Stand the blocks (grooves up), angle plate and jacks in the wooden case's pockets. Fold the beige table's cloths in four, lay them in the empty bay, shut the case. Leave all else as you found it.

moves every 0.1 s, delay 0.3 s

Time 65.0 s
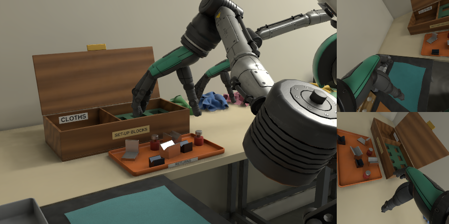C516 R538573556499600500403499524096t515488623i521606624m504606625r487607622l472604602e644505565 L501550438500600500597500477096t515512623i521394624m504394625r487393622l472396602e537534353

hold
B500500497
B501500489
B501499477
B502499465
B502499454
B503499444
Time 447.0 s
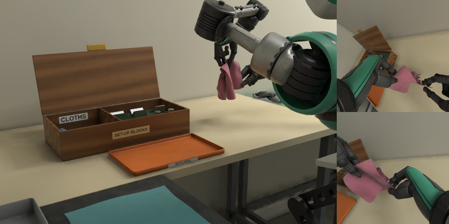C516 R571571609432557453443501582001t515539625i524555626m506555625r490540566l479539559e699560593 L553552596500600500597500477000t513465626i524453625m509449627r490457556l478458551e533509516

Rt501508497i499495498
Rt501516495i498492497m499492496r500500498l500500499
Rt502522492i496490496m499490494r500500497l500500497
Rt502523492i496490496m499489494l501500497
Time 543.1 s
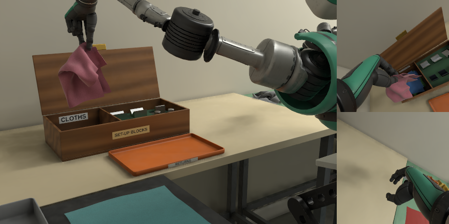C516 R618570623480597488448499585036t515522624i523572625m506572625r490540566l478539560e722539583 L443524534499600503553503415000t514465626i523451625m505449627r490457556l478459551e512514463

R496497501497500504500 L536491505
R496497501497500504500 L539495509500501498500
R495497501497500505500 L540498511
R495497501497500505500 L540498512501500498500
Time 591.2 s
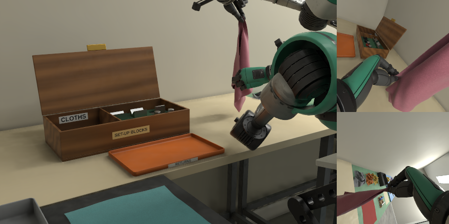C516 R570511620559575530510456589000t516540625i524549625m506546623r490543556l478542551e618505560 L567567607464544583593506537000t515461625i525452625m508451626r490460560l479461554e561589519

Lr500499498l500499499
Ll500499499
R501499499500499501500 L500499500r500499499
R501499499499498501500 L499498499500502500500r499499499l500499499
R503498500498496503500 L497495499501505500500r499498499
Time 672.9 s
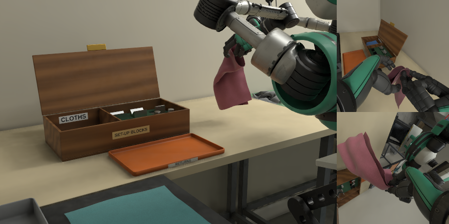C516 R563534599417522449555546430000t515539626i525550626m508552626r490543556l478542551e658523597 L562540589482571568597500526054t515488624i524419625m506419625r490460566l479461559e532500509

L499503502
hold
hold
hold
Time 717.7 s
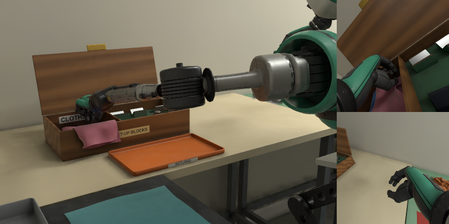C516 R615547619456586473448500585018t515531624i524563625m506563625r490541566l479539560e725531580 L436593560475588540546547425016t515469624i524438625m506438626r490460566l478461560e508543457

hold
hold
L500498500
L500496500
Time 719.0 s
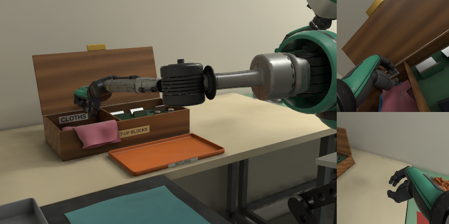C516 R615547619456586473448500585018t515531624i524563625m506563625r490541566l479539560e725531580 L435584558476589539547545424016t515469624i524438625m506438626r490460566l478461560e509541456

L493484488498501499500
L495486490498501498500
L496489492
L497493495
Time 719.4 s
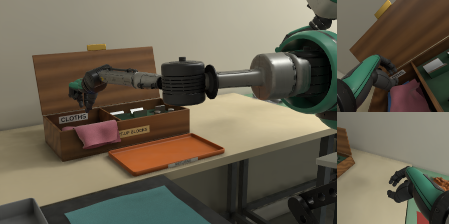C516 R615547619456586473448500585018t515531624i524563625m506563625r490541566l479539560e725531580 L433578554478590536547543423016t515469624i524438625m506438626r490460566l478461560e509539454

L498495497499500500500
L499497498
hold
hold
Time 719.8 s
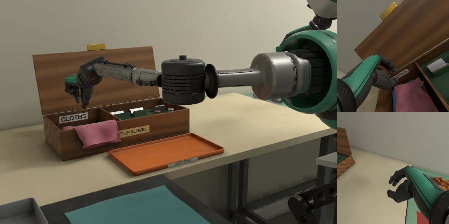C516 R615547619456586473448500585018t515531624i524563625m506563625r490541566l479539560e725531580 L431574551479591535548541422016t515469624i524438625m506438626r490460566l478461560e509538453

hold
Lt500506501i500494500m500494500
L501500500499500499500t500512501i500489500m500488500
L501500499t500516500i500484500m500484500
L501501498498500499500t500518500i500483500m500483500
L501501497497500499500t500518500i500482500m500483500
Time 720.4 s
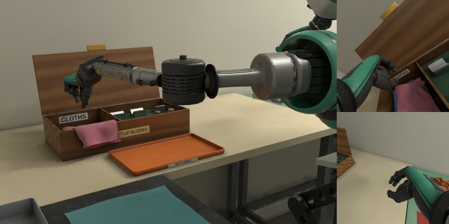C516 R615547619456586473448500585018t515531624i524563625m506563625r490541566l479539560e725531580 L431573551479592534547540422022t515471624i524435625m506435626r490460566l478461560e509538453

L501502497497500498500t500518500i500482500m500482500
L501502497497500498500t500518500i500482500m500482500
L501502497496500498500t500517498i500487499m500483499
L502502496496500498500i500491498
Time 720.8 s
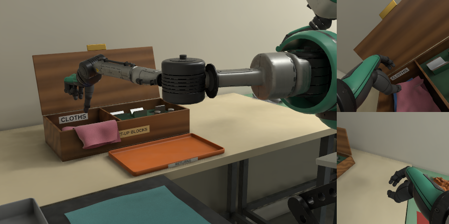C516 R615547619456586473448500585018t515531624i524563625m506563625r490541566l479539560e725531580 L431574550481593531548537420065t515493625i524413626m506413626r490460566l478461560e509538454

L502502496496500497500
L501502496497500497500e500495502
L501501497497500498500
L501502497496500498500
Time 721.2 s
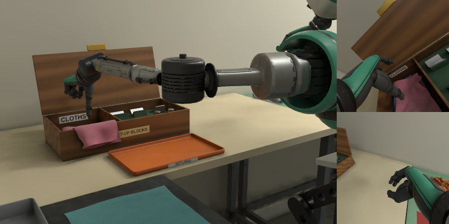C516 R615547619456586473448500585018t515531624i524563625m506563625r490541566l479539560e725531580 L432575548484595527549531419096t515511623i524399626m507394625r490460566l478461560e509538454

L502503496496500498500
L501502496496500498500
L501502496497500498500
L501502497497500498500
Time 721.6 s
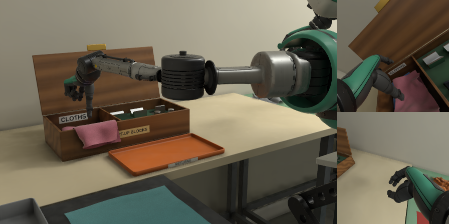C516 R615547619456586473448500585018t515531624i524563625m506563625r490541566l479539560e725531580 L432576547487597522550526417096t515512623i524398626m507394625r490460566l478461560e509536455

L502502497497500498500
L502502497496500498500
L502502497496500497500
L501501498497500498500
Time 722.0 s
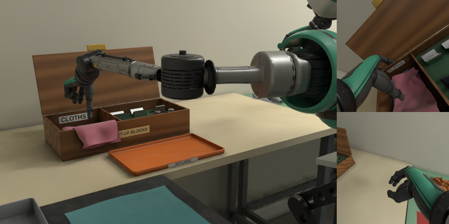C516 R615547619456586473448500585018t515531624i524563625m506563625r490541566l479539560e725531580 L433577545489598518551521416096t515512623i524398626m507394625r490460566l478461560e509536456

L500501498498500499500
L500501498498500499500
L501501498
hold
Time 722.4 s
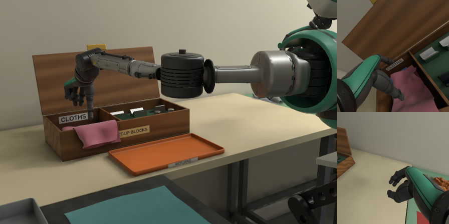C516 R615547619456586473448500585018t515531624i524563625m506563625r490541566l479539560e725531580 L434578544492599513551515416096t515512623i524398626m507394625r490460566l478461560e508536457

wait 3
L500501500
L500502499
L500504499
L500505498
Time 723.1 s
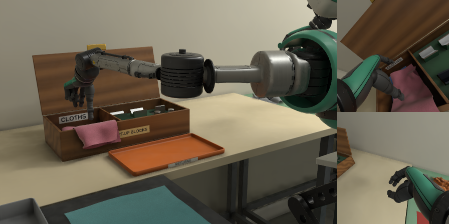C516 R615547619456586473448500585018t515531624i524563625m506563625r490541566l479539560e725531580 L434578543493599512552514415096t515512623i524398626m507394625r490460566l478461560e508535458

L501506498501500501500
L501506498
L501506498
L500505498501500500500
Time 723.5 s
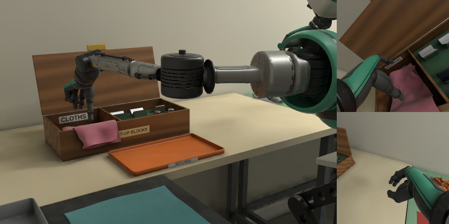C516 R615547619456586473448500585018t515531624i524563625m506563625r490541566l479539560e725531580 L434580543493599512552514415096t515512623i524398626m507394625r490460566l478461560e508536457

L501506498
L501506499
L501505499501500501500
L501505498
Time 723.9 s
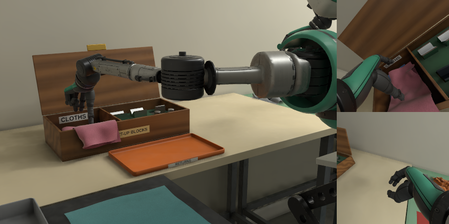C516 R615547619456586473448500585018t515531624i524563625m506563625r490541566l479539560e725531580 L434582542492599513551515416096t515512623i524398626m507394625r490460566l478461560e509537456

L501506497
L501506498
L501505498
L501505498
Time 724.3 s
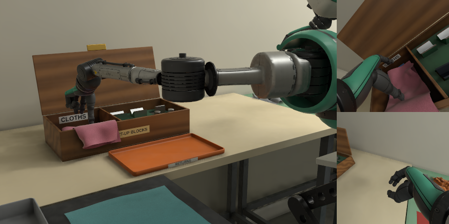C516 R615547619456586473448500585018t515531624i524563625m506563625r490541566l479539560e725531580 L434585542491599514551516416096t515512623i524398626m507394625r490460566l478461560e509537454

L501505497
L502505497
L502505497
L501505497
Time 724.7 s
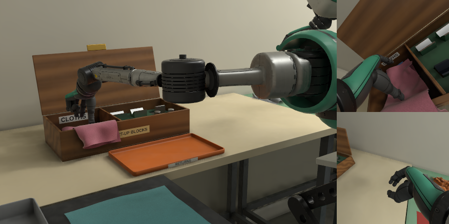C516 R615547619456586473448500585018t515531624i524563625m506563625r490541566l479539560e725531580 L435587541491599514551517416096t515512623i524398626m507394625r490460566l478461560e509538453

L501505498
L501505498
L502505498
L502506498
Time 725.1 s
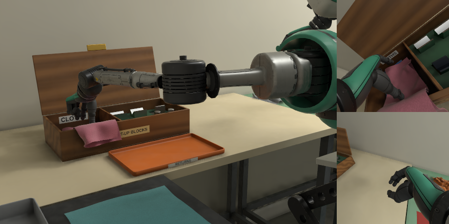C516 R615547619456586473448500585018t515531624i524563625m506563625r490541566l479539560e725531580 L435589540492599514551516416096t515512623i524398626m507394625r490460566l478461560e509538452

L502506498
L501506498
L501505498
L501505498
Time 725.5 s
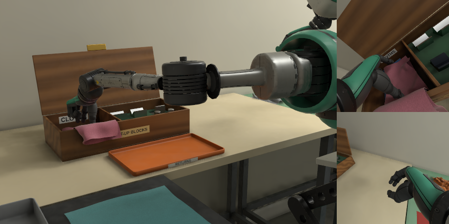C516 R615547619456586473448500585018t515531624i524563625m506563625r490541566l479539560e725531580 L436591539492599514551517416096t515512623i524398626m507394625r490460566l478461560e510539451

L501504498
L500504499
L500502499
hold
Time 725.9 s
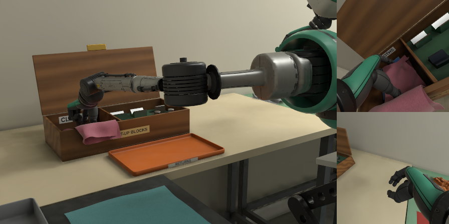C516 R615547619456586473448500585018t515531624i524563625m506563625r490541566l479539560e725531580 L436594538492599514551516416096t515512623i524398626m507394625r490460566l478461560e510539451

hold
hold
hold
L500500500
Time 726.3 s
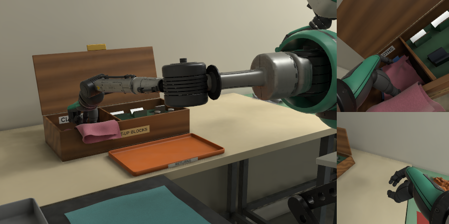C516 R615547619456586473448500585018t515531624i524563625m506563625r490541566l479539560e725531580 L436595538492599514551516416096t515512623i524398626m507394625r490460566l478461560e510539450

hold
hold
hold
hold
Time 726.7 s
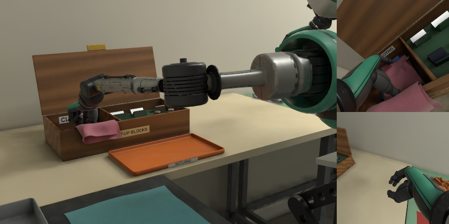C516 R615547619456586473448500585018t515531624i524563625m506563625r490541566l479539560e725531580 L436595538492599514551516416096t515512623i524398626m507394625r490460566l478461560e510539450

hold
L500497500
L500495501
L499489502
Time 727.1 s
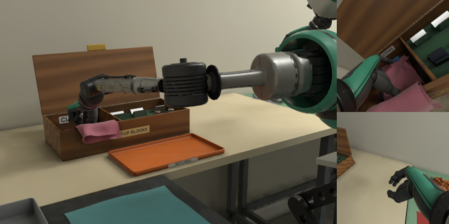C516 R615547619456586473448500585018t515531624i524563625m506563625r490541566l479539560e725531580 L436595538492599514551516416096t515512623i524398626m507394625r490460566l478461560e510540450

L499485503
L498478503501500500500
L498474503501500501500
L500472502502500502500
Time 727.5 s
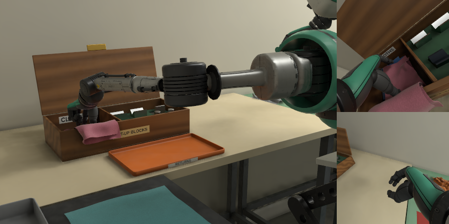C516 R615547619456586473448500585018t515531624i524563625m506563625r490541566l479539560e725531580 L436593538492599514551517416096t515512623i524398626m507394625r490460566l478461560e510539451

L501472500503500502500
L502474498504500502500
L504476496505500503500
L506481494506500504500
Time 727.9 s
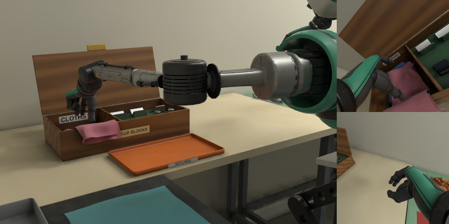C516 R615547619456586473448500585018t515531624i524563625m506563625r490541566l479539560e725531580 L436584540490598516551518416096t515512623i524398626m507394625r490460566l478461560e510538451

L507486491507500504500
L508491488507500504500
L508494487508500504500
L509495487509500505500
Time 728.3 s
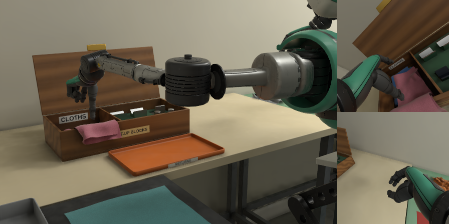C516 R615547619456586473448500585018t515531624i524563625m506563625r490541566l479539560e725531580 L437574538486596522550526418096t515512623i524398626m507394625r490460566l478461560e511537445

L509495486508500505500t500497501i500501500m500504501
L509495486508500505500t500492502i500506500m500509501
L509495486508500505500t500489501i500509499m500513500e512504479
L509497487508500505500t500488501m500511500e513506479
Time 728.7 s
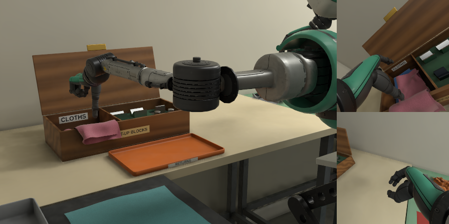C516 R615547619456586473448500585018t515531624i524563625m506563625r490541566l479539560e725531580 L440571534480592533548538421096t515512623i524398626m507394625r490460566l478461560e515537435

L509497487509501505500t500498500i500496499m500499500e513507480
L509498487509501505500t500492501i500501501m500503500r500499499l501500499e514506481
L510501486508500505500t500497500i500504501m500504500r500499500l501500500
L510504486508499504500t500498500i500504500m500504500
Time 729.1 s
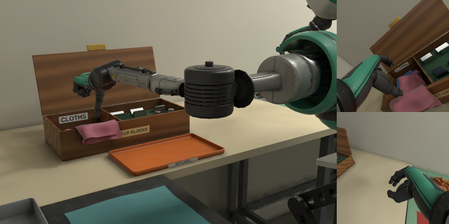C516 R615547619456586473448500585018t515531624i524563625m506563625r490541566l479539560e725532580 L443569529473587542545550426079t515501625i524408625m506406625r490460566l478461560e521539426

L509505486508500505500t500500499i500502499m500503500r500500501
R500500500 L509507486508500505500t500501500i500498500m500501500
L509509486508500505500t500493500i500502500m500505499r500500499l500500499
L510509486508500504500t500500499i500502500m500501500r500500499l500501500
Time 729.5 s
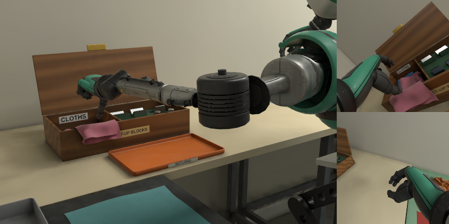C516 R615547619456586473448500585018t515531624i524563625m506563625r490541566l479539560e725531580 L447569524468579552541562433072t515497625i524409626m506409626r490459566l479461560e527541419

L510510487508501505500t500497500m500502500l500500499
L510510487508501505500t500502500m500498501r500500501l500500501
L510510487509500505500t500501500m500499500
L510510487509500505500
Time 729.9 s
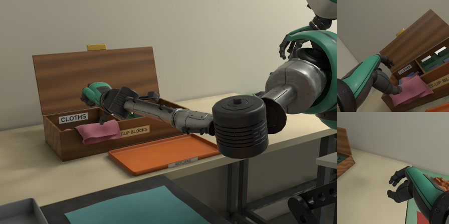C516 R615547619456586473448500585018t515531624i524563625m506563625r490541566l479539560e725532580 L450571519462570561537572441067t515493625i524410626m506412625r490460565l479461559e534554414

L509511488509500505500
L507514491508501504500
L504516494508501504500e519533518
L502516497507500504500e514525517
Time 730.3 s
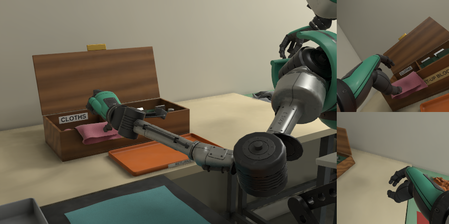C516 R615547619456586473448500585018t515531624i524563625m506563625r490541566l479539560e725532580 L454574514457559568531581450069t515495625i524411625m506411625r490460566l479461560e545573416

L501514498506500503500e511519515
L501510500504500502500e507513511
L500506500
L500503500501500501500
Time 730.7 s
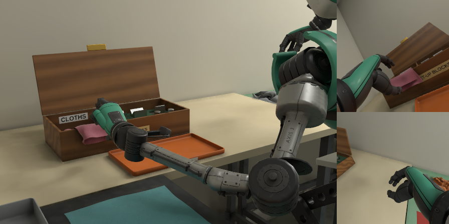C516 R615547619456586473448500585018t515531624i524563625m506563625r490541566l479539560e725531580 L456580511454548575525588459070t515496624i524411625m506411625r490460566l479461560e553588423

hold
hold
hold
hold
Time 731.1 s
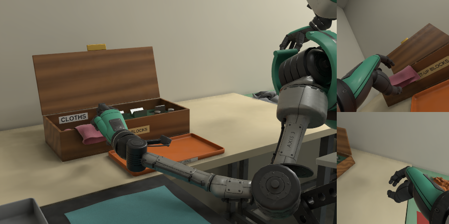C516 R615547619456586473448500585018t515531624i524563625m506563625r490541566l479539560e725531580 L456582511453544577523590462070t515496624i524411625m506411625r490460566l479461560e555591426

L499500501
L499502502499500500500e496495496
L498503502e495494495
L498504502499500499500
L497504503
L497504504
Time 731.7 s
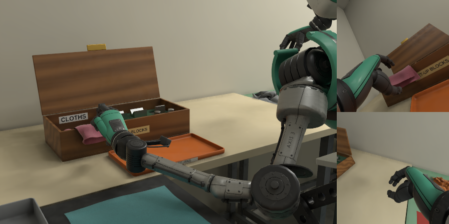C516 R615547619456586473448500585018t515531624i524563625m506563625r490541566l479539560e725531580 L455583512453544577523590462070t515496624i524411625m506411625r490460566l479461560e555591426

L498504504499500500500
L498504503
L497504503
L497503504499500499500
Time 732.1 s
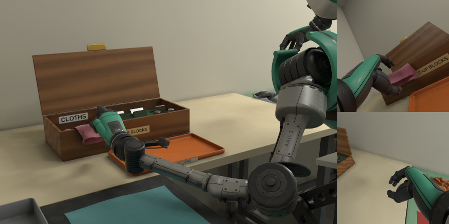C516 R615547619456586473448500585018t515531624i524563625m506563625r490541566l479539560e725532580 L454585513454545576524589461070t515496624i524411625m506411625r490460566l479461560e553590426

L497503504
L498503504
L497503504
L497502505
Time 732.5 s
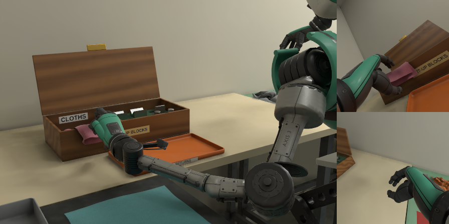C516 R615547619456586473448500585018t515531624i524563625m506563625r490541566l479539560e725532580 L453586514454546576524589460070t515496624i524411625m506411625r490460566l479461560e552590427

L497502505
L497501505
L497501505
L497500505
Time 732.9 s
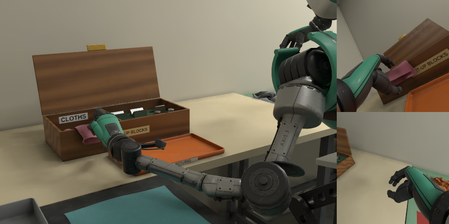C516 R615547619456586473448500585018t515531624i524563625m506563625r490541566l479539560e725532580 L452587516454547575524588460070t515496624i524411625m506411625r490460566l479461560e550591428

L497501505
L497500505
L497500505
L497500505
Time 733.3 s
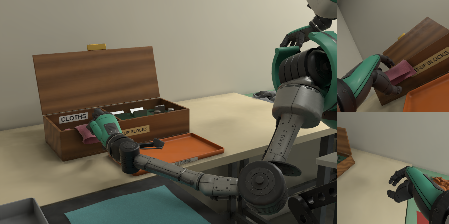C516 R615547619456586473448500585018t515531624i524563625m506563625r490541566l479539560e725532580 L451588518454547575524588460070t515496624i524411625m506411625r490460566l479461560e549591430

L498500504
L499500502
hold
hold
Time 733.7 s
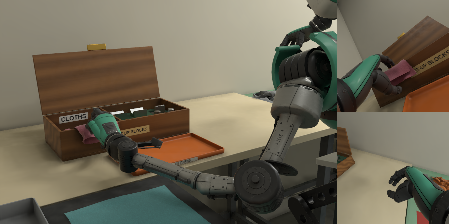C516 R615547619456586473448500585018t515531624i524563625m506563625r490541566l479539560e725532580 L450588520454547575524588460070t515496624i524411625m506411625r490460566l479461560e547591431

hold
L499499501
hold
L499499502
L499500503
L498500504e495496499
